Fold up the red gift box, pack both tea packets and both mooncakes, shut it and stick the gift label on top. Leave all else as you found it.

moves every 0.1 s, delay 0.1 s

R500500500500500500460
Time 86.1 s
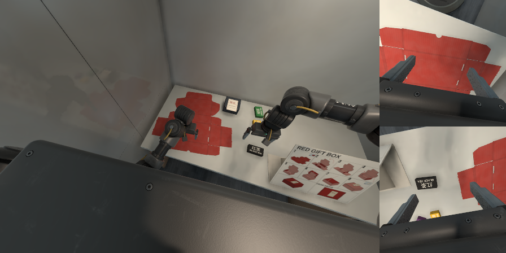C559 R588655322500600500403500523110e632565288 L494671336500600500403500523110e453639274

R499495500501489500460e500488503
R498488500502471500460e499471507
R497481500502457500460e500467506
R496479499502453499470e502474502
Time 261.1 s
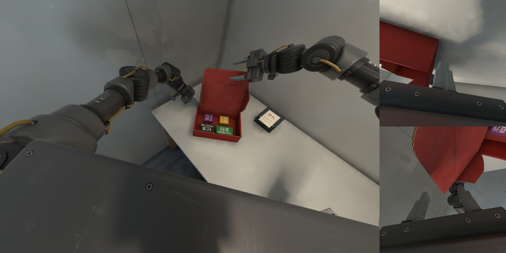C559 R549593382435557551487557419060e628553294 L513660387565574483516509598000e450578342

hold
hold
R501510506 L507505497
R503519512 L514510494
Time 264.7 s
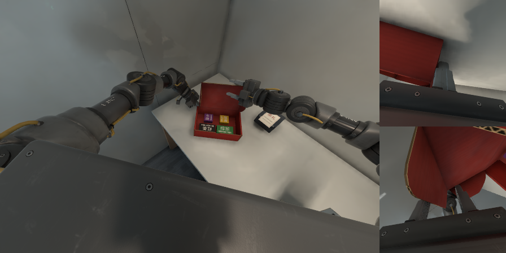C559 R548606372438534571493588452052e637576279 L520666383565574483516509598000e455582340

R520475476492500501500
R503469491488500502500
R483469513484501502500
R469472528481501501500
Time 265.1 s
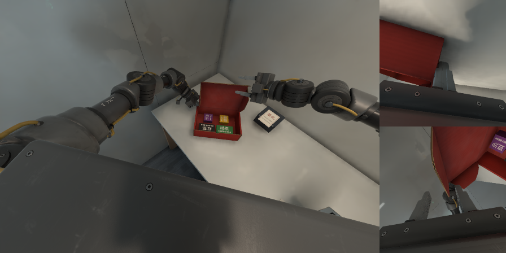C559 R554598365438541567491581442052e642564276 L519665384565574483516509598000e454582341

R463474535479501501500e459460554
R466474531481501502500e459461547
R479483518488501501500
R492492506
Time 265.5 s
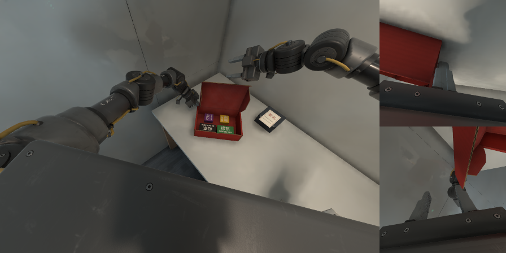C559 R541585377438557553488560421052e629549294 L520665383565574483516509598000e455582340

R501500500499500500500
hold
R500500500
R499507504497500500500 L499500501500499500500
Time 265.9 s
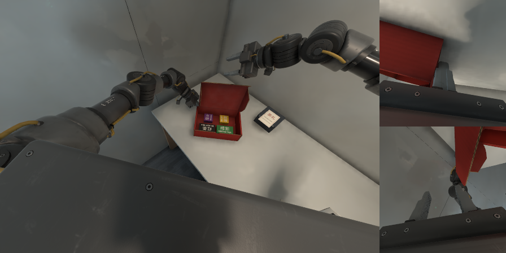C559 R540585378438558552488559420052e625547297 L520665383565574483516509598000e454582340

R500517510491498501500 L499500500
R502525516485497502500 L500500500500499500500
R503525519481498503500 L500501500500499500500
R502525516480500503500 L500501500500498500500
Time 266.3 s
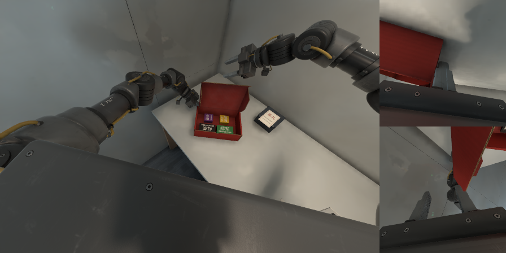C559 R540591382436563544489549414052e621547301 L520665384565574484515509599000e454582341

R501527511482501502500
R499528499487500502500
R498526484492500501500
R496522473494500500500
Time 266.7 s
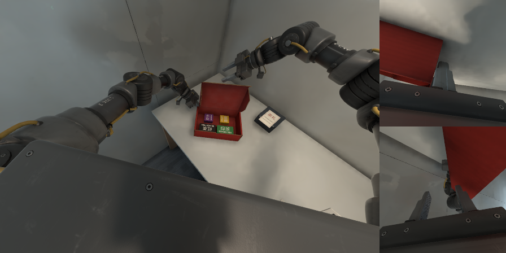C559 R541602386433570527488526404052e610549307 L520666383565574485513509599000e452582340

R494520467494501499500
R493518467495501498500
R491518467497501495500
R490517468499501492500e510502493 L499500501
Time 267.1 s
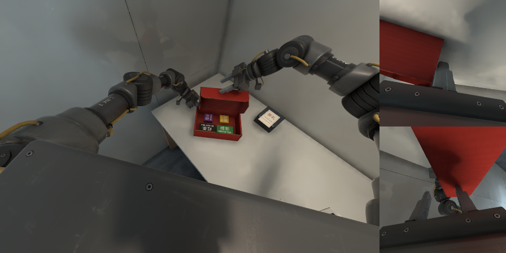C559 R538610373435572522487518402052e614554305 L520666383565574485513509599000e452582341

R489519468499502490500
R491521469500502488500
R490524471500502488500
R490525474500502489500
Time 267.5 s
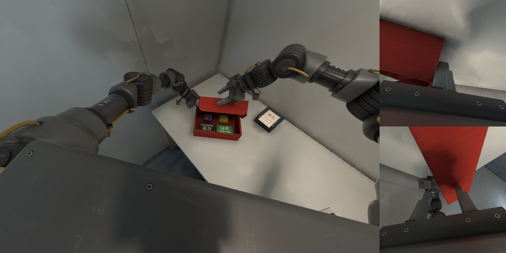C559 R535617360446581522488519403052e617555303 L520665384565574485513509599000e452582341

R490528476500502490500
R492530478501501492500
R493531479502501494500
R495530484 L500500500
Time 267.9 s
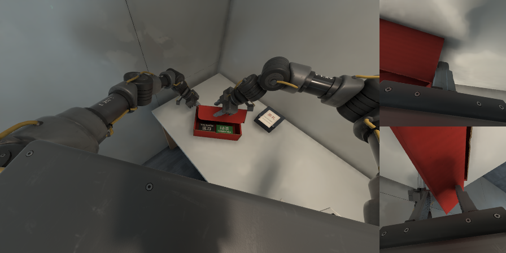C559 R532628350457587523488520403052e615558304 L520665384565574485513509599000e452582341

R497528490502501498500
R499524496504500499500
R500521499507500499500e503514495
R500519500510500499500
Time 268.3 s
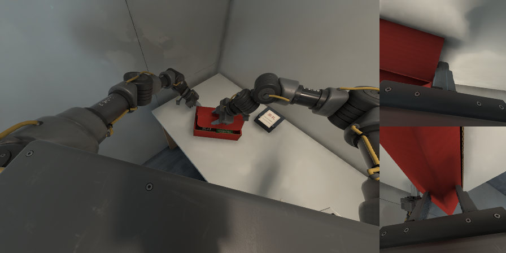C559 R531637346460588526488523403053e614565304 L520665384565574485513509599000e452582341

R500518499513500498500
R499518496514500498500
R499519495515500498500
R499516491512500499500
